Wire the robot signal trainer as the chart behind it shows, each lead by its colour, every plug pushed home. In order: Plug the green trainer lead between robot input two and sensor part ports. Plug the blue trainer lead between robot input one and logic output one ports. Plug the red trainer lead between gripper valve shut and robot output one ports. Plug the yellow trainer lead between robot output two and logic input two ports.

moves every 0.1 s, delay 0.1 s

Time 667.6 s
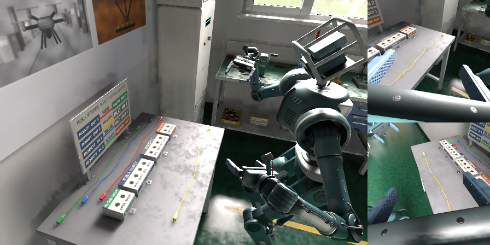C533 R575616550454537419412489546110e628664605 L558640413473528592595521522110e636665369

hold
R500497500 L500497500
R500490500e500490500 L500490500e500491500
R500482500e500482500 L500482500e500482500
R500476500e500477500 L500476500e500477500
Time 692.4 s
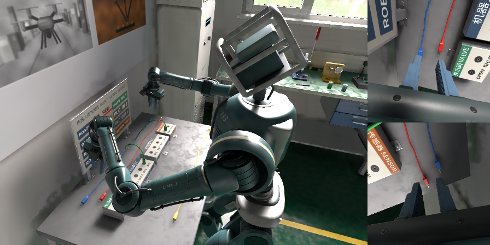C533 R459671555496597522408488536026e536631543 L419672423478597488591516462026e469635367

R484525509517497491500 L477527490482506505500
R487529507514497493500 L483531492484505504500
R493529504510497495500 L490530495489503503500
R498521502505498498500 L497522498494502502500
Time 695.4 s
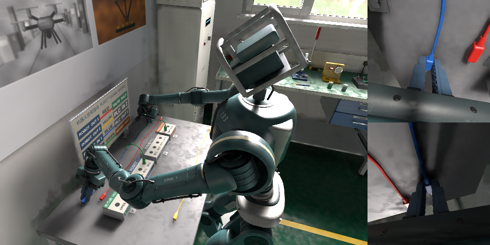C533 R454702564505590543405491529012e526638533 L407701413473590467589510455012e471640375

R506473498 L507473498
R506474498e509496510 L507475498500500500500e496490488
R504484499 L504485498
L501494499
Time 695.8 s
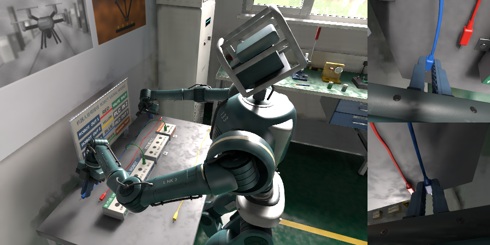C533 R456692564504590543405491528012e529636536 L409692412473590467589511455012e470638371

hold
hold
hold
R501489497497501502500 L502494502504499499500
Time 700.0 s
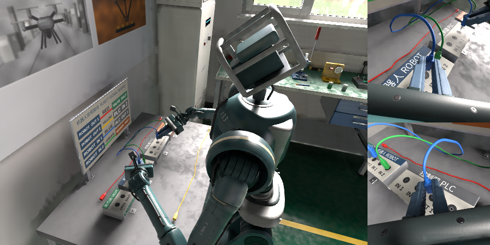C533 R473681500421543456451500587012e591662532 L457682451482540590598499519012e513674343

R500506500 L500507500
R500506500 L500506500
R501507500 L500507500
R501509500 L500509500
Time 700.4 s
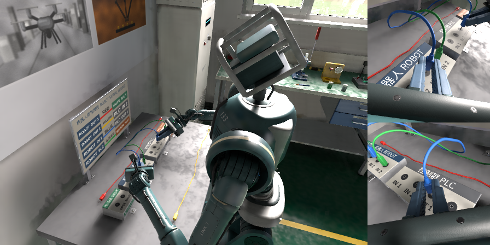C533 R473684500421543456451500587012e591663532 L457685451482540590598499520012e513674343

R501512499 L500511500
R501513499 L500513500500500500500
R501515499 L500514500
R501517499 L500516501
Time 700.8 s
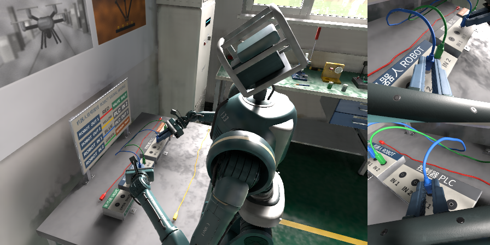C533 R473686500420541456452499587012e592663531 L458687450482539590598500520012e514675343

R501514499 L500513501
hold
R501510499 L500509501
R500506499 L500504501
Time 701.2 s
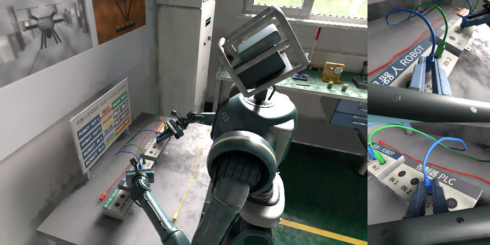C533 R473687501419540456452499588012e592664530 L458688450482538591598500520012e515675343

R500502499 L500500501
R500498499 L500497500
R501499499 L500498500
R501501499 L500500500
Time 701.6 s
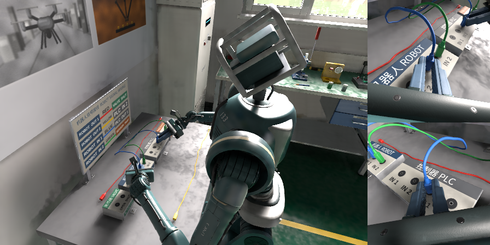C533 R473687500421542456451500587012e591663531 L457688450482540590598500520012e514675343

hold
hold
hold
R501502499500500500514 L500500500500500500514
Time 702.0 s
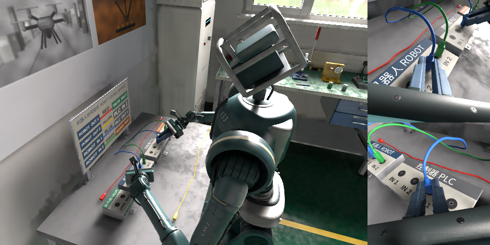C533 R473687500421542456451499587012e591663531 L457688450482540590598500519012e514675344

R501502499500500500508 L500500500500500500508
hold
hold
R503498502 L501500497
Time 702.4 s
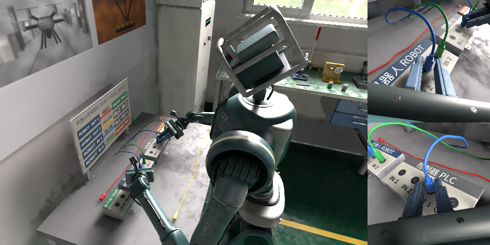C533 R473687500421542456451499587020e592664531 L457688450482540590598500520020e514675344

R509496506 L502498490
R517490510500500500506 L504491481500500500506
R524481514e524481509 L505482473
R525470517501499499500 L505471470499500500500e499483470
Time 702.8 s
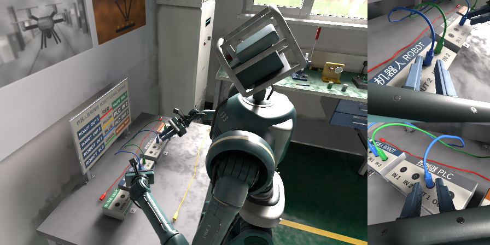C533 R478684503421542456451499587026e595660533 L459686445482540590598500520025e516674340

R522460519503498497500 L503462472496501500500
R513459520507497495500 L498460479491502501500
R503468520511495491500 L493466488486503501500
R495478520513494489500 L488475494483504501500
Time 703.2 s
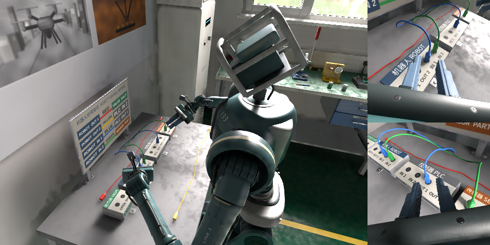C533 R486668512427553457447495585026e601643543 L459669434484550585598503517026e508664329

R492486521514494489500 L486484497481504502500
R492491522515494489500 L486491497480504502500
R494494522515494489500 L487494497481504502500
R494496522515494488500 L487496497481504501500
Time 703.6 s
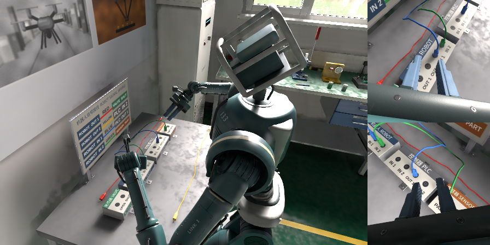C533 R483664519438570463439488579026e592633551 L454664433486569571599508511026e496659334

R493497521515493488500 L487497497481504501500
R493498521515493488500 L487498496481505502500
R493499521515494489500 L486499496481505502500
R493500522515494489500 L486501496481504502500
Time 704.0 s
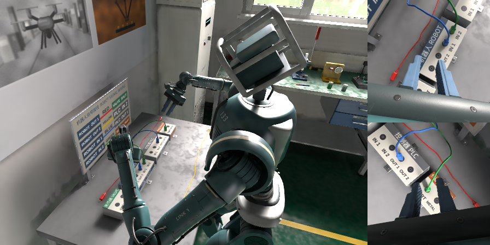C533 R481663528455586475429483569026e580633553 L448663432489585551599512502026e484651342

R493501523515494489500 L486502496481504502500
R493502523515494488500 L486503496481504501500
R493504524515494488500 L485505496481504502500
R492506525515493488500 L485507495481504502500
